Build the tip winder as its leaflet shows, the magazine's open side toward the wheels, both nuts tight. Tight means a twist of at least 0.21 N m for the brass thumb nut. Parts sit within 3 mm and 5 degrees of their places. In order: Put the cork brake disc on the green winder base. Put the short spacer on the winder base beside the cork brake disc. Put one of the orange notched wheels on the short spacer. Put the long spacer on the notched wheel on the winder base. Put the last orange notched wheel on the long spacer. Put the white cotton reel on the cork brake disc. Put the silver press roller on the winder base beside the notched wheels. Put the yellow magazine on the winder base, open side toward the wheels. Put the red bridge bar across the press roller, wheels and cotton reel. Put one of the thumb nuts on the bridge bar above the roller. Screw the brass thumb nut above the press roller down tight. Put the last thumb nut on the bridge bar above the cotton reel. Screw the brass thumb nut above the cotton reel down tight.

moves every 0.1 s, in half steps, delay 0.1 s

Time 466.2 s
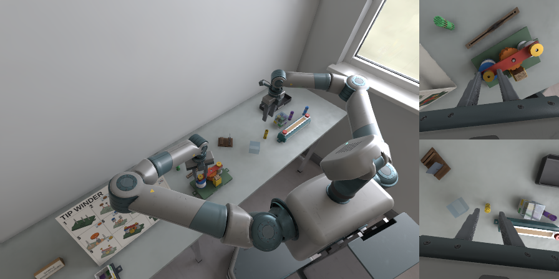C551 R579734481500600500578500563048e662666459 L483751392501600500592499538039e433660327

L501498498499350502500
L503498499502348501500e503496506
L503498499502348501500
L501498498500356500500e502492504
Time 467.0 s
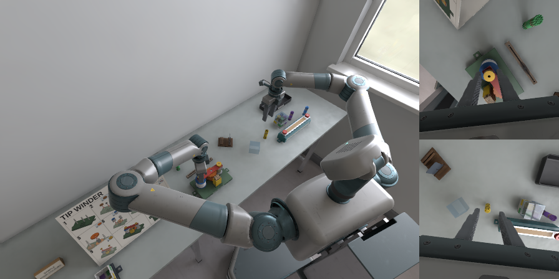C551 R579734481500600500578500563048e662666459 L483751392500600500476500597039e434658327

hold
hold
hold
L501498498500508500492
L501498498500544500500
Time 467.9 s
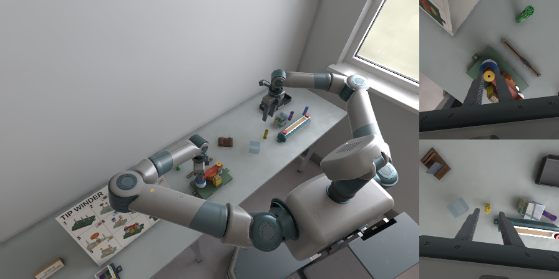C551 R579734481500600500578500563048e662666459 L483751392500600500505500600026e433659327

L503498499500650500500e500504504
L503498499500650500500
L503498499500652500500
L503498499500650500500e500502504
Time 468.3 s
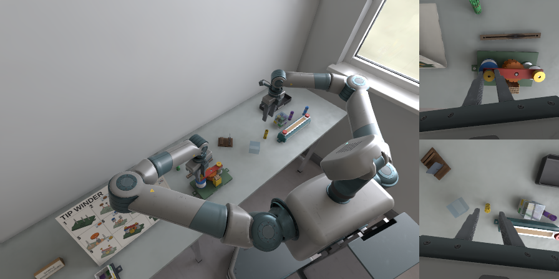C551 R579734480500600500578500563048e662666459 L483751392500600500573500568026e433660327

L503498499500652500500
L503498499500650500500
L503498499500652500500e500504504
L503498499500650500500
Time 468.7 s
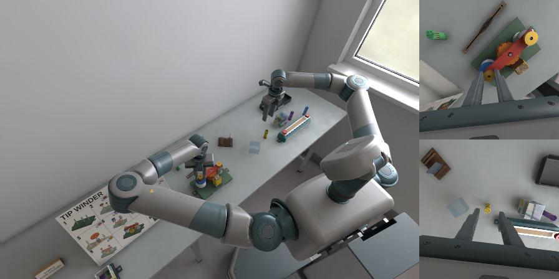C551 R579734481500600500578500563048e662666459 L483751392500600500600500496026e433661327

L503498499500652500500e500504504
L503498499500652500500
L503498499500652500500e500502504
L504498500500650500500
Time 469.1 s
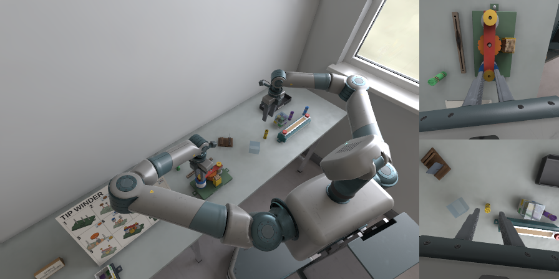C551 R579734481500600500578500563048e662666459 L483751392500600500568500426026e433661327

L504498500500650500500
L504498500500650500500e500504504
L505498498500652500500
L504498498500652500500e501502503
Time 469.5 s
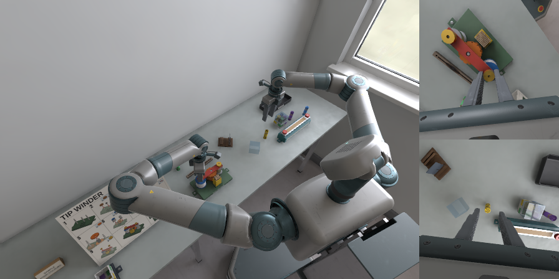C551 R579734481500600500578500563048e662666459 L483751392500600500496500400026e433662328

L504498498500652500500
L504498498500652500500
L504498498500650500500e502506505
L504498498500650500500
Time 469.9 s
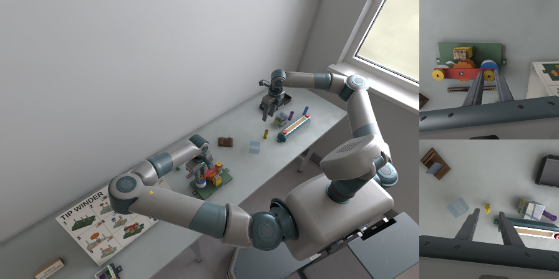C551 R579734481500600500578500563048e662666459 L483751392500600500426500433026e433663327

L504498498500650500500e503498506
L504498498500652500500
L504498498500644500500
L504498498500608500500
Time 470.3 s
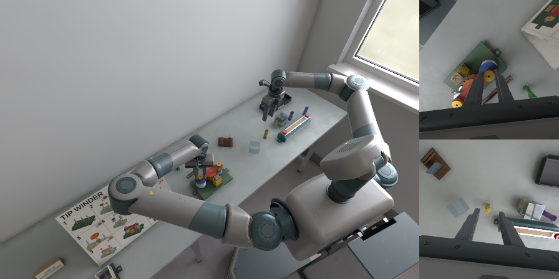C551 R579734481500600500578500563048e662666459 L483751392500600501400500505026e432663327

hold
hold
L502498497500510500500
hold
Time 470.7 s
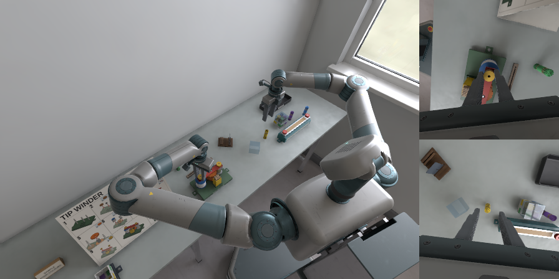C551 R579734481500600500578500563048e662666459 L483751392500600501413500549026e432664327

hold
hold
L502498497500500500512
hold
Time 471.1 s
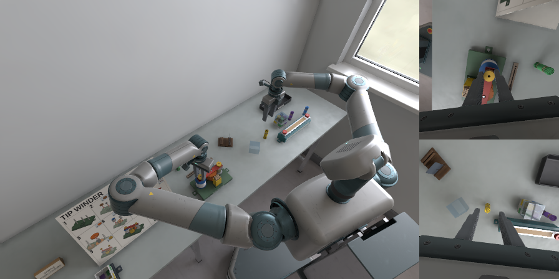C551 R579734481500600500578500563048e662666459 L483751392500600501414500550026e432664327

hold
hold
L502498501500492500500
L502498501500454500500e504492509
